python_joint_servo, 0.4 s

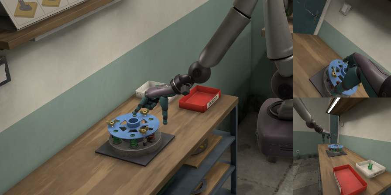R joints 12 15 27 129 22 -22 -18, 523 112 998, 33 11 -94, 94 6 34, 69, tips 15 -12 123, 15 101 125, 6 44 74, -10 40 66, -22 39 59. Torso joints 676. Camera 80 1542 1815, 27 -85 -44, -96 -26 -8
arm.servo_j([0.208, 0.269, 0.469, 2.250, 0.384, -0.383, -0.308])
arm.gripper.move(0.069)
arm.move_thumb(0.015, -0.012, 0.123)
arm.move_index(0.015, 0.101, 0.125)
arm.move_middle(0.006, 0.044, 0.074)
arm.move_ring(-0.010, 0.040, 0.066)
arm.move_little(-0.022, 0.039, 0.059)
torso.move(0.676)

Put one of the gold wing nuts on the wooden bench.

arm.servo_j([0.035, 0.261, 0.331, 2.199, 0.792, -0.338, -0.489])
arm.gripper.move(0.044)
arm.move_thumb(0.015, 0.009, 0.124)
arm.move_index(0.015, 0.086, 0.125)
arm.move_middle(0.006, 0.044, 0.075)
arm.move_little(-0.021, 0.039, 0.059)
